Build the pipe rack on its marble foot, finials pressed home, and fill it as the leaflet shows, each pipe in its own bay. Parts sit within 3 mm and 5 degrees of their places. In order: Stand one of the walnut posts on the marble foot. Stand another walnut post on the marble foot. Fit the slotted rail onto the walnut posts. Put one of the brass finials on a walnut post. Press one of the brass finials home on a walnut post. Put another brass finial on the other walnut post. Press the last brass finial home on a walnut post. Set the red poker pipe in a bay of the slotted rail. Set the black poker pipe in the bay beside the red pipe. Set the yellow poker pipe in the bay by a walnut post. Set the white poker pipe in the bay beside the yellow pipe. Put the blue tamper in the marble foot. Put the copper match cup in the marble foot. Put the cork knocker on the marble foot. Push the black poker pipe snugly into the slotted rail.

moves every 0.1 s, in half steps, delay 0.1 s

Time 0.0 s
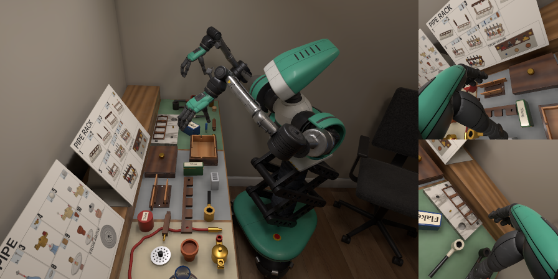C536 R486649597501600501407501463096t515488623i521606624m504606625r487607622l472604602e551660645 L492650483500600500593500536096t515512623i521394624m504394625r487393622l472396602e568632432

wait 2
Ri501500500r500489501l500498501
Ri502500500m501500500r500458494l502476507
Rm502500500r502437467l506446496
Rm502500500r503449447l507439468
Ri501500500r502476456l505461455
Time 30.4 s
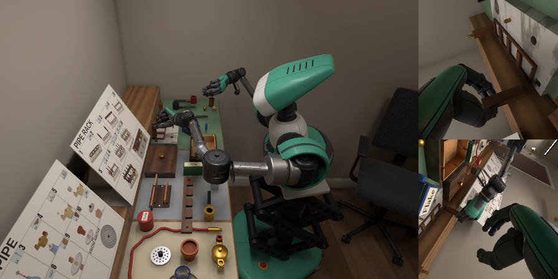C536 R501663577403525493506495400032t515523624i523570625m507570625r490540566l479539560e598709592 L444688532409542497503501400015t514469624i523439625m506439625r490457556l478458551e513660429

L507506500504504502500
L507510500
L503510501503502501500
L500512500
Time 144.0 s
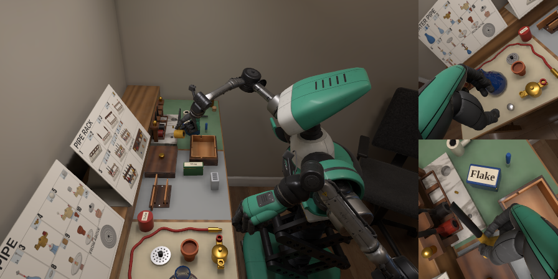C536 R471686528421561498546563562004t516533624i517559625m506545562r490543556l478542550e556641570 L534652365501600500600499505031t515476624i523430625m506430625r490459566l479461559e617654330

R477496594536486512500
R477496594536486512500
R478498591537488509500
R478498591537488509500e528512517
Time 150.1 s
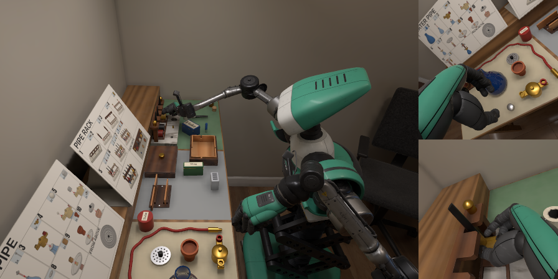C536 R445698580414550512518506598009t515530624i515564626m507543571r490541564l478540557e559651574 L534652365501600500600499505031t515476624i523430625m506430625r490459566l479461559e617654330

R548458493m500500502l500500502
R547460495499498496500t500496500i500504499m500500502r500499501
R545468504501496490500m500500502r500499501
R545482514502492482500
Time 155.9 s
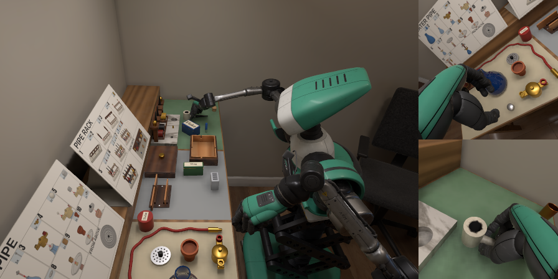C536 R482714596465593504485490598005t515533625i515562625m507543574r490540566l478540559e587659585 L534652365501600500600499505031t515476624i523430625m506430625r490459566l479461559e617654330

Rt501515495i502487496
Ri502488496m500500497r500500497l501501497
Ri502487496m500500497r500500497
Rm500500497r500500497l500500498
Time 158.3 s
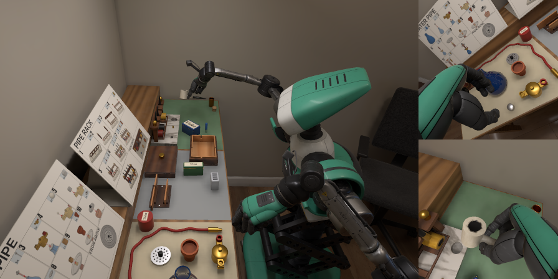C536 R478679587453585477500526596003t516535624i516561625m507545563r490543556l478542551e583654584 L534652365501600500600499505031t515476624i523430625m506430625r490459566l479461559e617654330

R491518475463518510500
R490514478462518508500
R491514479464518507500
R490510478466518506500
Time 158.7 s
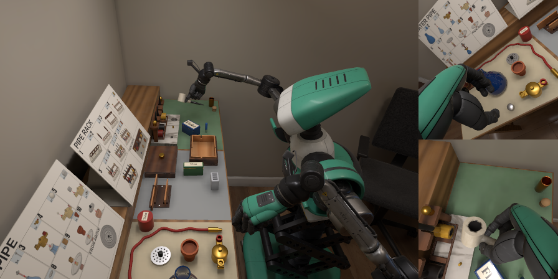C536 R476682582445575463510550586003t516535624i516561625m507545563r490543556l478542551e583654584 L534652365501600500600499505031t515476624i523430625m506430625r490459566l479461559e617654330

R493510478464520504500
R493508478464520504500
R493508478464520504500
R492506481466522503500
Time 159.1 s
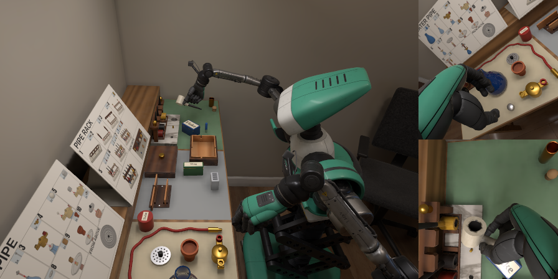C536 R474684577437563455519569569003t516535624i516561625m507545563r490543556l478542551e583655584 L534652365501600500600499505031t515476624i523430625m506430625r490459566l479461559e617654330

R492504481465522501500
R492502481465522501500
R494500483465522501500
R495500484464522500500
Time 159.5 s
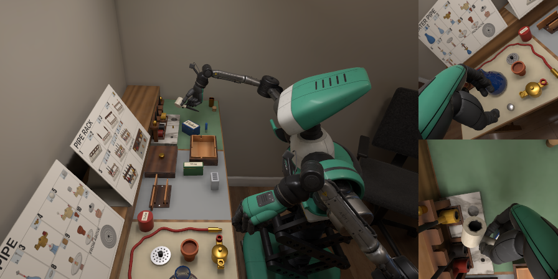C536 R472684573429551452528584547003t516535624i516561625m507545563r490543556l478542551e583655584 L534652365501600500600499505031t515476624i523430625m506430625r490459566l479461559e617654330

R493500486466520499500
R493498486466520499500
R494496487470520498500
R497498492480514499500
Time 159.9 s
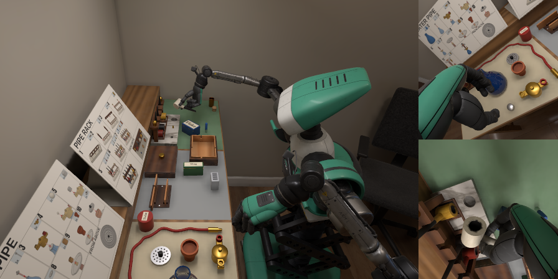C536 R471683570422541452535591522003t516535624i516561625m507545563r490543556l478542551e582655584 L534652365501600500600499505031t515476624i523430625m506430625r490459566l479461559e617654330

hold
hold
R500498500497500499500
R497498495487508499500
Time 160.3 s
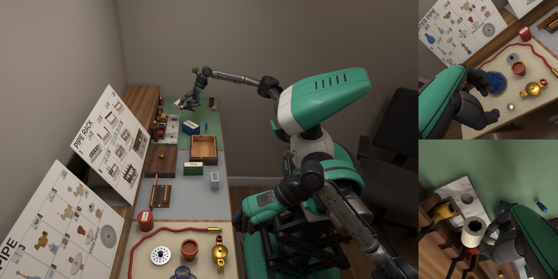C536 R470683570421540452536592517003t516535624i516561625m507545563r490543556l478542551e582655584 L534652365501600500600499505031t515476624i523430625m506430625r490459566l479461559e617654330

R493496490475516498500
R493494490468522495500
R493492490465522494500t502512496
R493492490465522494500
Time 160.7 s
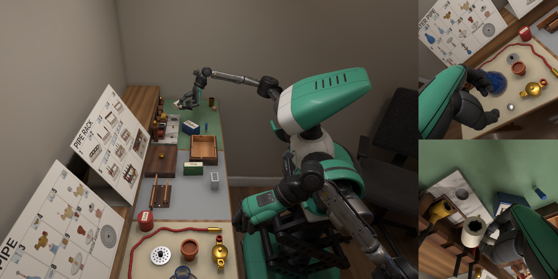C536 R469682568417533456540592494003t516535624i516561625m507545563r490543556l478542551e582655584 L534652365501600500600499505031t515476624i523430625m506430625r490459566l479461559e617654330

R493494490465522494500
R495494492467522493500
R494492494467520493500
R492490495467520493500
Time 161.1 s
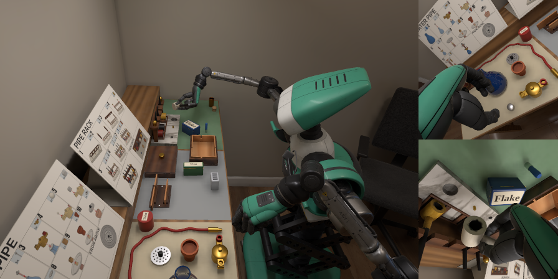C536 R467681566412528462541585467003t516535624i516561625m507545563r490543556l478542551e582656584 L534652365501600500600499505031t515476624i523430625m506430625r490459566l479461559e617654330

R492490495466520491500
R492490495466522491500
R493488497466520491500
R494488499466520491500
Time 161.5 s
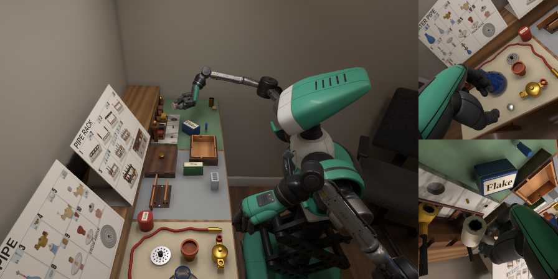C536 R465679566408526470539569440003t516535624i516561625m507545563r490543556l478542551e582656584 L534652365501600500600499505031t515476624i523430625m506430625r490459566l479461559e617654330

R494488499466520491500
R494488499465520490500
R494488502465518490500
R494488502465518490500
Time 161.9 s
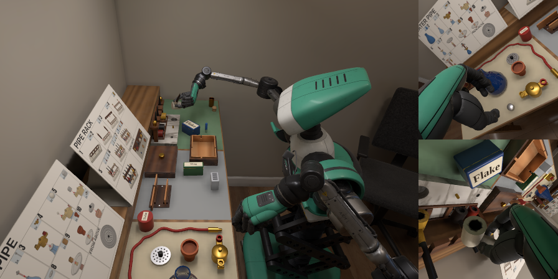C536 R464677566407527476535552422003t516535624i516561625m507545563r490543556l478542551e581656584 L534652365501600500600499505031t515476624i523430625m506430625r490459566l479461559e617654330

R492488503465518490500
R492486503465518490500
R493486504466518489500
R494486506466518489500
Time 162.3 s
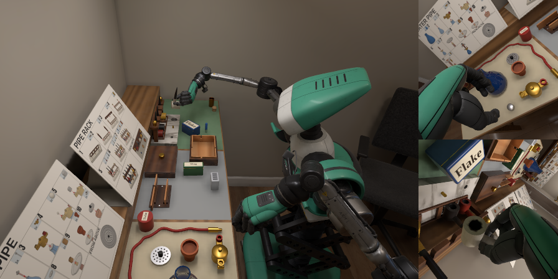C536 R462674567406530482526526407003t516535624i516561625m507545563r490543556l478542551e581657584 L534652365501600500600499505031t515476624i523430625m506430625r490459566l479461559e617654330

R494486506465516490500
R492492505466514489500
R487504506470514491500i502486495
R482536505478510493500
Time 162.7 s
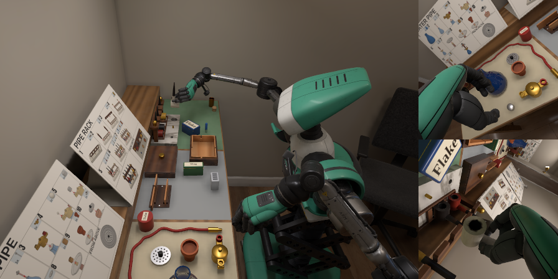C536 R461673568407533485518506402003t516535624i516561625m507545563r490543556l478542551e581657584 L534652365501600500600499505031t515476624i523430625m506430625r490459566l479461559e617654330

R475568502488506496500
R471592500
R471596500e465508490
R478578500
